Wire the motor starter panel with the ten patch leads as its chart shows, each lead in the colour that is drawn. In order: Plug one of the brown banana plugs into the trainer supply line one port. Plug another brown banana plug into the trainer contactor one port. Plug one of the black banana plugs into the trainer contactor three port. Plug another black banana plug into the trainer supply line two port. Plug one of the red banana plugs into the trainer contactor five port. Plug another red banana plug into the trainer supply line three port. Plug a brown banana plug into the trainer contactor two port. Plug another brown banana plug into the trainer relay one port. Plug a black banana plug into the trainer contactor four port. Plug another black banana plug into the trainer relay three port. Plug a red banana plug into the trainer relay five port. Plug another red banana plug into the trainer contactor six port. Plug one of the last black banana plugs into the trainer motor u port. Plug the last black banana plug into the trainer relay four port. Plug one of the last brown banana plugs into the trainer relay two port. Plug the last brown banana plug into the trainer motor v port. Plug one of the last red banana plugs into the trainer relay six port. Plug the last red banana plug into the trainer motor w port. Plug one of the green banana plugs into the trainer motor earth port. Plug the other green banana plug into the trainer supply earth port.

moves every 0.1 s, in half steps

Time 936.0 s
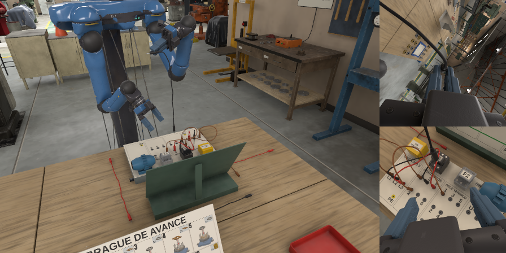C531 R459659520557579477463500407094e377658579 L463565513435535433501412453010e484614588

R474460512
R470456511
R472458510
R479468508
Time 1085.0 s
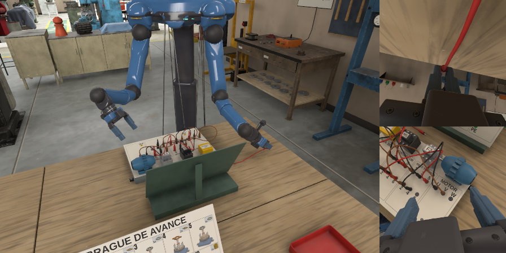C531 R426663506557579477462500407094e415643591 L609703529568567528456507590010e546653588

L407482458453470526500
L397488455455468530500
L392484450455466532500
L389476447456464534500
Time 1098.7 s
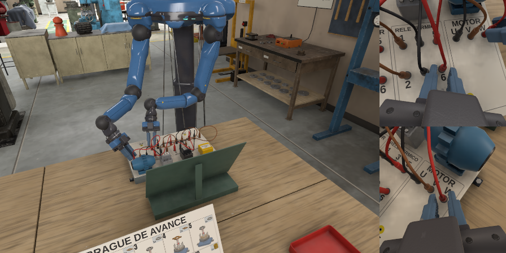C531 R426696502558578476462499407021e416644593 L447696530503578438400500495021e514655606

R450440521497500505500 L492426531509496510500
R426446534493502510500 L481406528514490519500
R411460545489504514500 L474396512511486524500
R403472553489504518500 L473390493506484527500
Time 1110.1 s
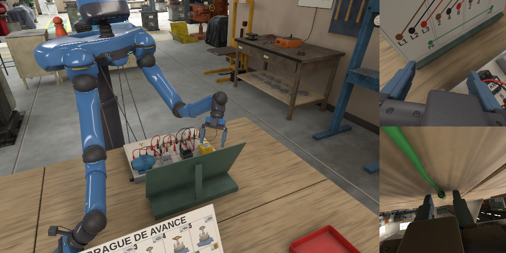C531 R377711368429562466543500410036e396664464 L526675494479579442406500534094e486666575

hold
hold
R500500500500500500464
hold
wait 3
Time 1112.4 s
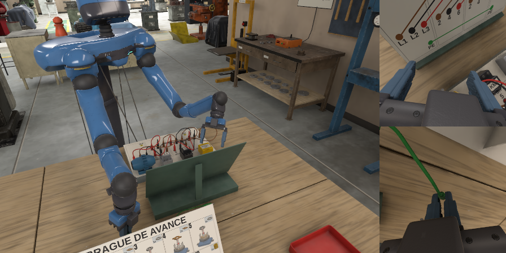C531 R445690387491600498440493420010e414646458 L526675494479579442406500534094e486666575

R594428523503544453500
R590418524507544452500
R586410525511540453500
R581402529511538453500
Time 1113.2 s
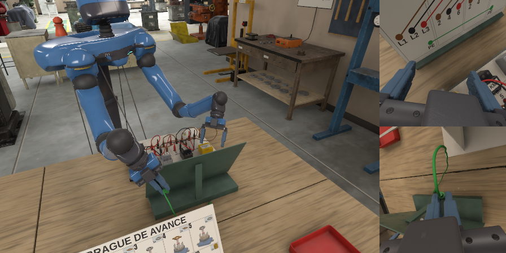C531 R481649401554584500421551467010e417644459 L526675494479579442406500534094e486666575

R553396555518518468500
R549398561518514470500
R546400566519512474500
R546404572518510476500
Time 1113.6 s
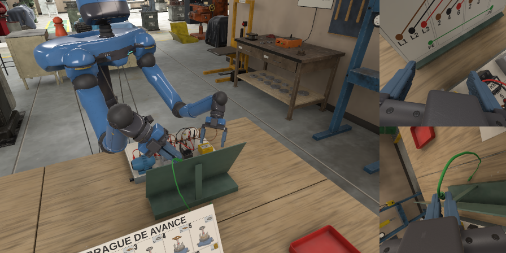C531 R492626414572570503431571485010e421642460 L526675494479579442406500534094e486666575

R545406576517510479500
R546410578518508482500
R546414580516506485500
R545416583515506485500
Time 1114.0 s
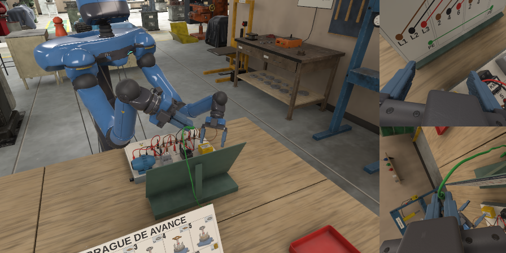C531 R503606432581558506442581499010e428638463 L526675494479579442406500534094e486666575

R545418583515508485500
R545422585515508487500
R545424585514508490500
R546422587514508490500
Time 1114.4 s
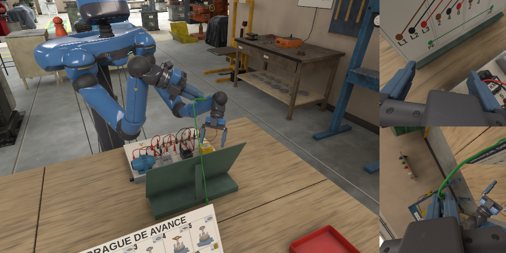C531 R513588451586550507450586512010e439632470 L526675494479579442406500534094e486666575

R546422587514510490500
R544424587511510488500
R542426586511510488500
R539428584512512490500
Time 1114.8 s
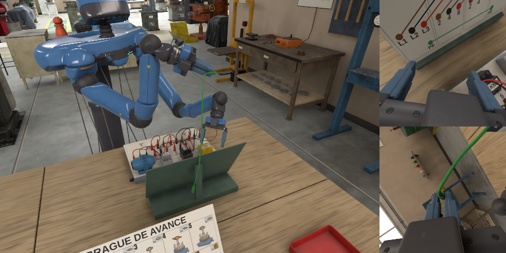C531 R523572470591542505458588524011e450623480 L526675494479579442406500534094e486666575

R532434576510512491500
R525444566508510491500
R517454551507508494500
R511464538505506496500
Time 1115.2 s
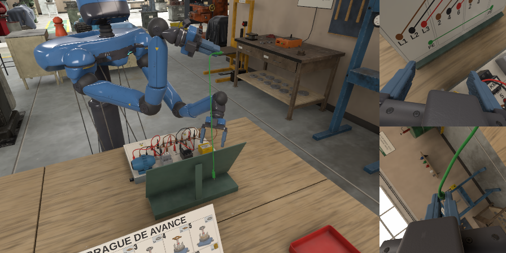C531 R529559485593536500466588533011e459615492 L526675495479579442406500534094e486666575

R506482519
R500494506
hold
hold
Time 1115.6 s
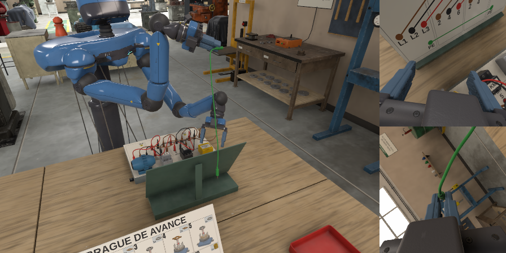C531 R530556487593536499467588534011e460613495 L526675494479579442406500534094e486666575

R500500500
hold
L500498500
R498488501e500492500 L500488500e500490500
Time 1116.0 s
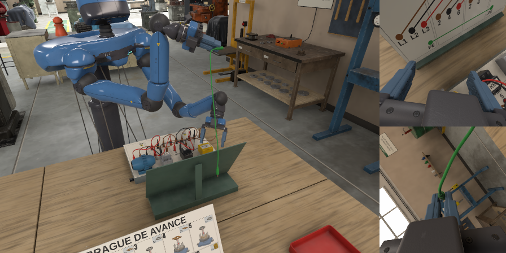C531 R530556488593536499467588534011e460613495 L526674494479579442406500534094e486666575

R498472501e500474500 L498472501e500474500
R498458501e500460500 L498458501e500462500
R498452501e500456500 L498454501e502458499
R499456502e500460500 L498456501e500460500
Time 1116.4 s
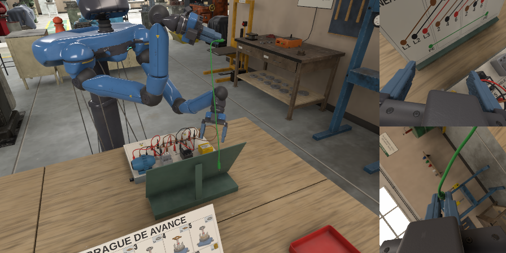C531 R530548487593536499467588534011e460605494 L526666494479579442406500534094e486659575

R498468501e500470500 L500468500e499464502
R500486500 L500486500
hold
L500500500
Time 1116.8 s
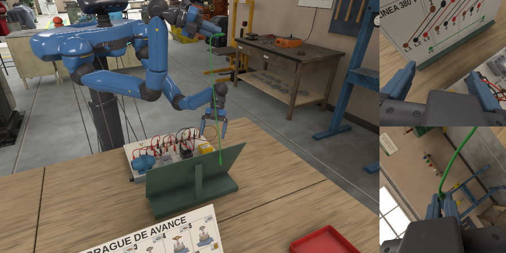C531 R530544487593536499466588534011e460601495 L526662494479579442406500534094e486654575

hold
hold
hold
hold
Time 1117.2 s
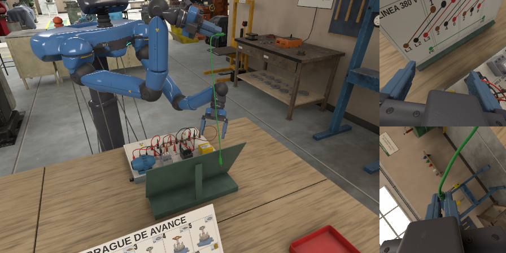C531 R530544487593536499466588534011e460601495 L526662494479579442406500534094e486654575

hold
B495501500
B485503501
B473504501
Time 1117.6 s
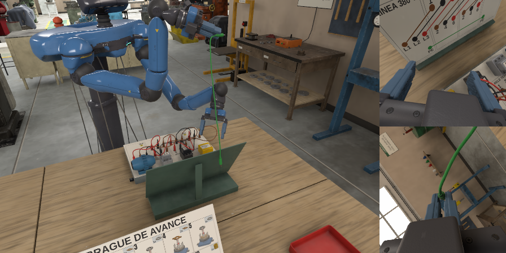C531 R530545488593536500466587535011e458601497 L525663496479579442406499534094e484654577

B461506501
B451508501
B445509501
B441509502
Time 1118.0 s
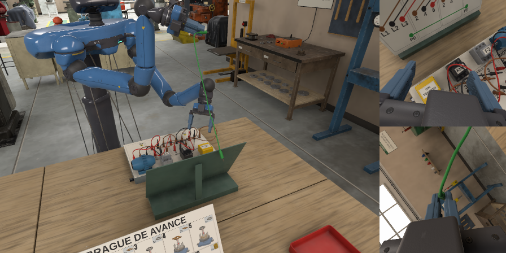C531 R513544504593536500466588534011e443601511 L509662511479579442406500533094e469654592

B439509502
B440509502
B443509501
B448508501
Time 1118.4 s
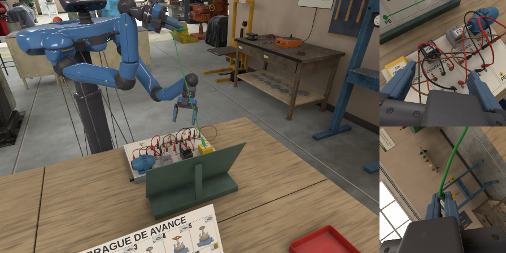C531 R493544523593536500466588534011e423601529 L489662530480579442406500533094e449654610

B456507501
B467505501
B478503501
B490502501
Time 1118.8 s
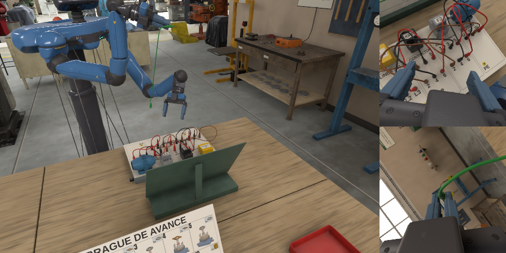C531 R481543535594535500466588534011e411601540 L477661542480579441405500532094e437654621

hold
hold
hold
hold
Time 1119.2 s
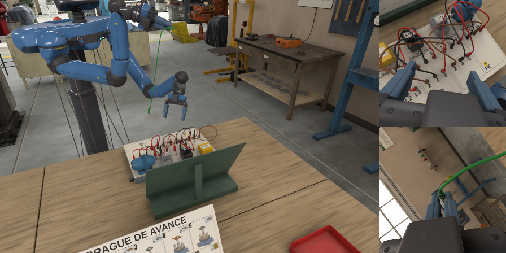C531 R483545534593536501466588534011e411601540 L478663541480579442405499532094e437654622

R492494507499500498500
hold
hold
hold
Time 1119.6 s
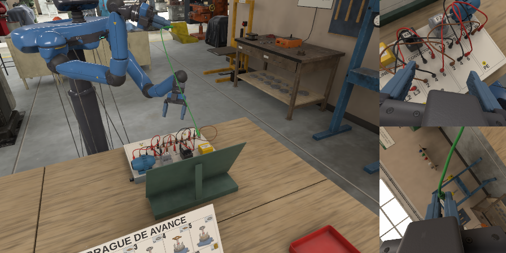C531 R481544535594535501467588534011e411601541 L477662542480579442405500532094e437654622

hold
hold
hold
hold
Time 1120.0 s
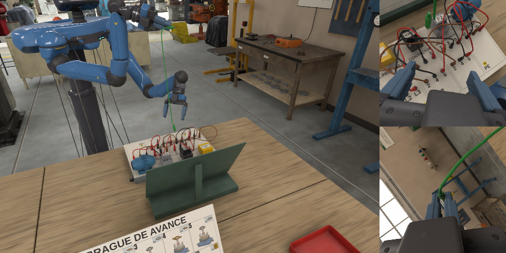C531 R482544534593535501466588534011e411601541 L478662541480579442405500532094e437654622

hold
hold
hold
hold
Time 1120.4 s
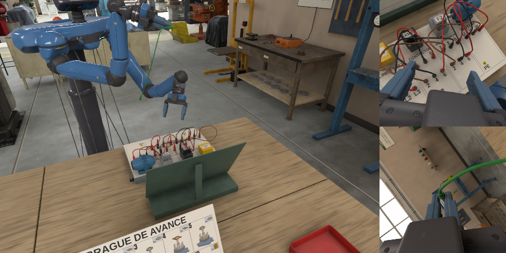C531 R482544535594535501466588534011e411601541 L478662541480579442405500532094e437654622

hold
hold
hold
hold
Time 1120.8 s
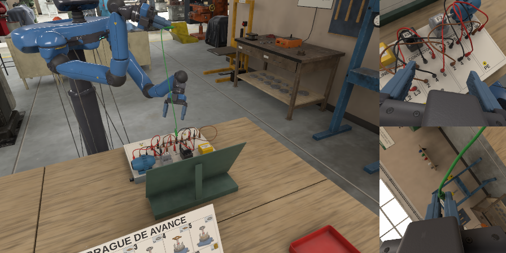C531 R482544535594535501466588534011e411601541 L478662541480579442405500532094e437654622

hold
hold
hold
hold
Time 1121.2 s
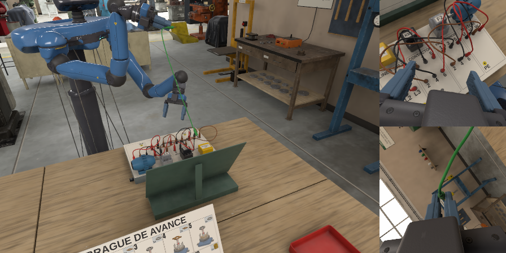C531 R482544534594535501466588534011e411601541 L478662541480579442405500532094e437654622

hold
hold
hold
hold
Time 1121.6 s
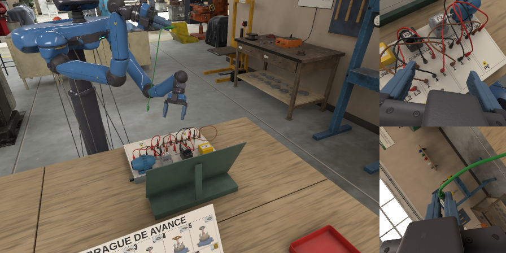C531 R482544535594535501466588534011e411601541 L478662541480579442405500532094e437654622

hold
hold
hold
hold
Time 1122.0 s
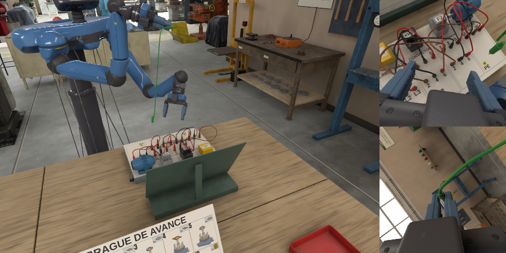C531 R482544535594535501466588534011e411601541 L478662541480579442405500532094e437654622

hold
hold
hold
hold
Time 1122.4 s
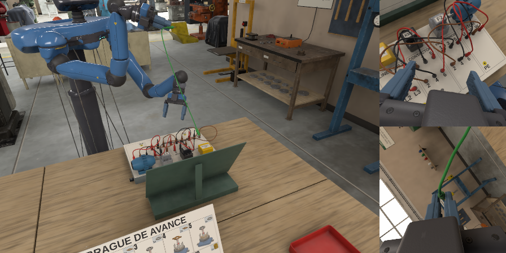C531 R482544534594535501466588534011e411601541 L478662541480579442405500532094e437654622

hold
hold
hold
hold
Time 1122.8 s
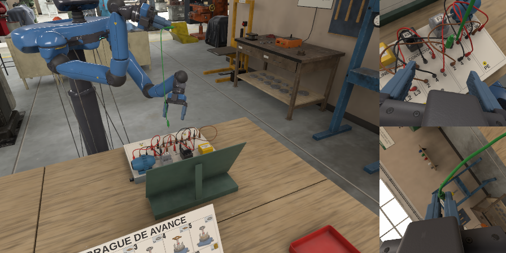C531 R482544535594535501466588534011e411601541 L478662541480579442405500532094e437654622

hold
hold
hold
hold
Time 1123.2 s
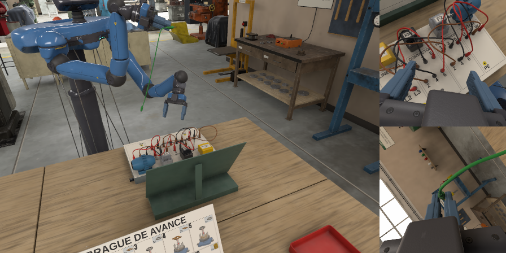C531 R482544535594535501466588534011e411601541 L478662541480579442405500532094e437654622

hold
hold
hold
hold
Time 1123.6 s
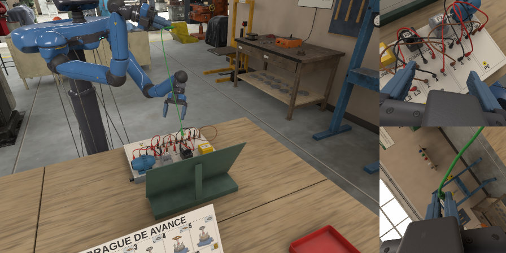C531 R482544535594535501466588534011e411601541 L478662541480579442405500532094e437654622

hold
hold
hold
hold
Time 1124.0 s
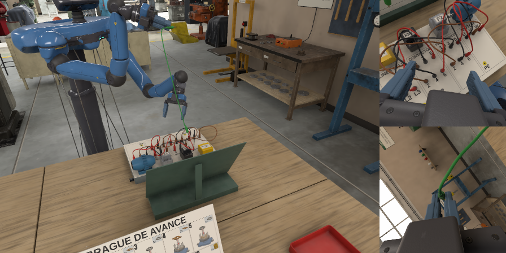C531 R482544535594535501466588534011e411601541 L478662541480579442405500532094e437654622

hold
hold
hold
hold
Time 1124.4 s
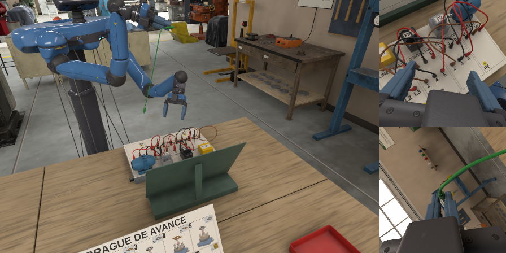C531 R482544535594535501466588534011e411601541 L478662541480579442405500532094e437654622

hold
hold
hold
hold
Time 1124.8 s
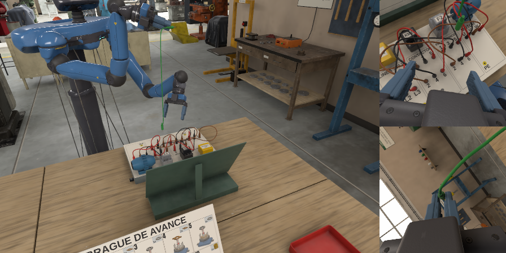C531 R482544535594535501466588534011e411601541 L478662541480579442405500532094e437654622

hold
hold
hold
hold
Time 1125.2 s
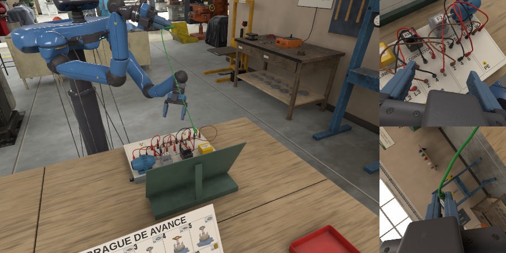C531 R482544535594535501466588534011e411601541 L478662541480579442405500532094e437654622

hold
hold
hold
hold
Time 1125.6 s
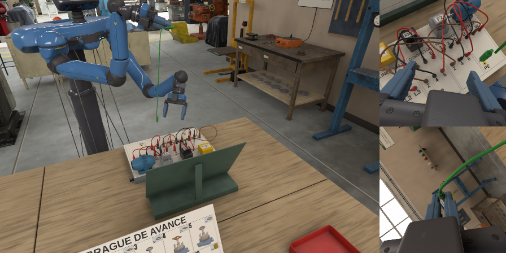C531 R482544535594535501466588534011e411601541 L478662541480579442405500532094e437654622

hold
hold
hold
hold
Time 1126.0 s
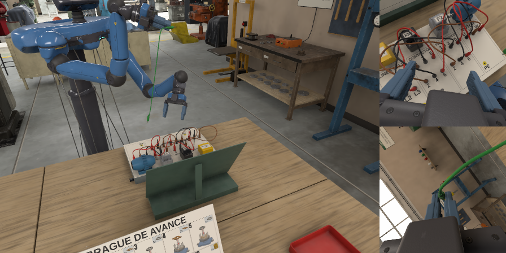C531 R482544535594535501466588534011e411601541 L478662541480579442405500532094e437654622

hold
hold
hold
hold
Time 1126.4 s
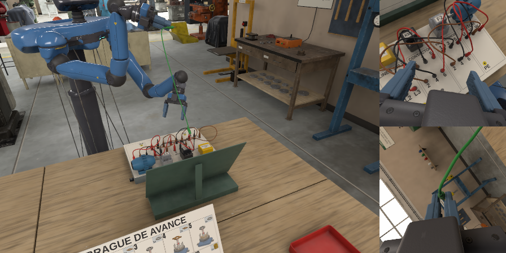C531 R482544535594535501466588534011e411601541 L478662541480579442405500532094e437654622

hold
hold
hold
hold
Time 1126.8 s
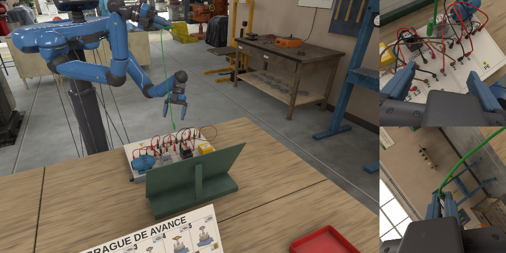C531 R482544535594535501466588534011e411601541 L478662541480579442405500532094e437654622

hold
hold
hold
hold
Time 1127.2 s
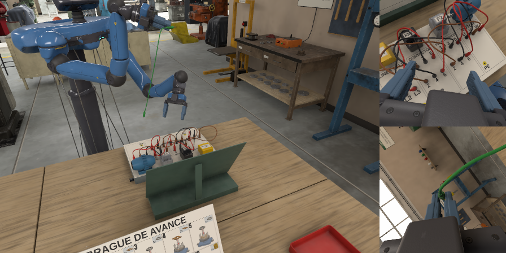C531 R482544535594535501466588534011e411601541 L478662541480579442405500532094e437654622

hold
hold
hold
hold
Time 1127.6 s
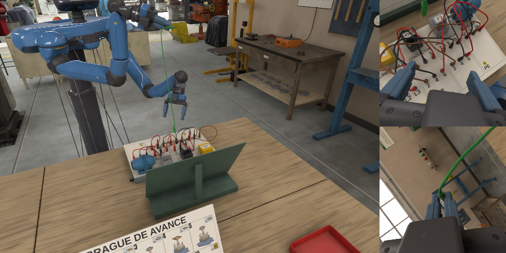C531 R482544535594535501466588534011e411601541 L478662541480579442405500532094e437654622

hold
hold
hold
hold
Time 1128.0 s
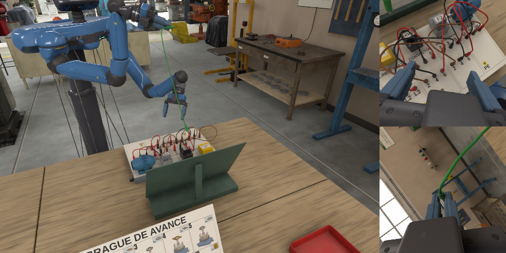C531 R482544535594535501466588534011e411601541 L478662541480579442405500532094e437654622

hold
hold
hold
hold
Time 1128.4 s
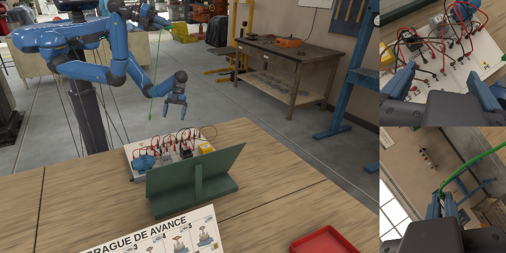C531 R482544535594535501466588534011e411601541 L478662541480579442405500532094e437654622

hold
hold
hold
hold
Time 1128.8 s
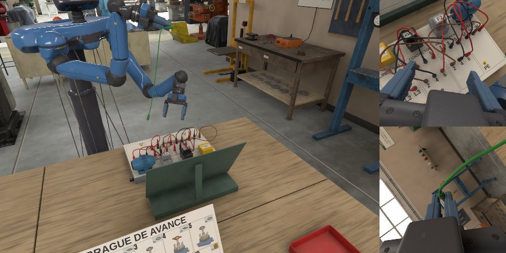C531 R482544535594535501466588534011e411601541 L478662541480579442405500532094e437654622

hold
hold
hold
hold
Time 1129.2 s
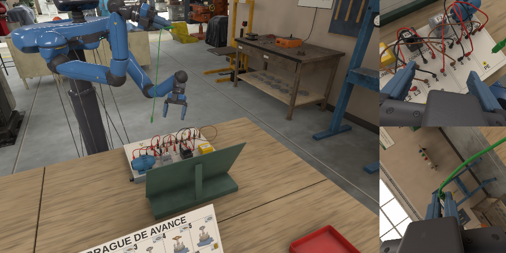C531 R482544535594535501466588534011e411601541 L478662541480579442405500532094e437654622

hold
hold
hold
hold
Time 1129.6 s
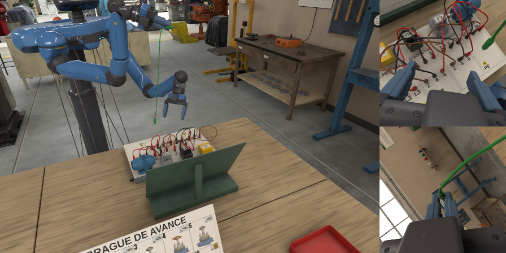C531 R482544535594535501466588534011e411601541 L478662541480579442405500532094e437654622

hold
hold
hold
hold
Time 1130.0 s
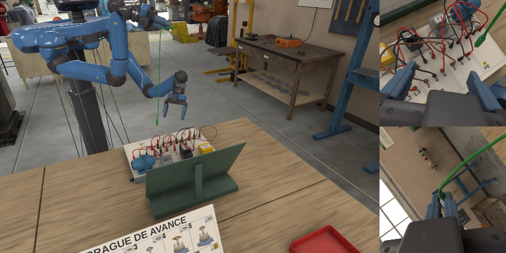C531 R482544535594535501466588534011e411601541 L478662541480579442405500532094e437654622

hold
hold
hold
hold
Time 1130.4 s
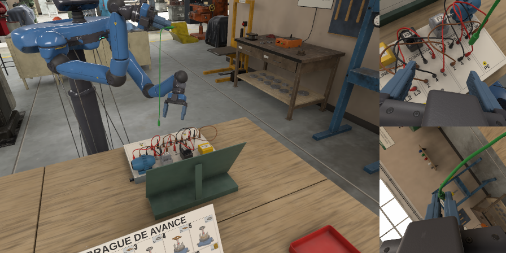C531 R482544535594535501466588534011e411601541 L478662541480579442405500532094e437654622

hold
hold
hold
hold
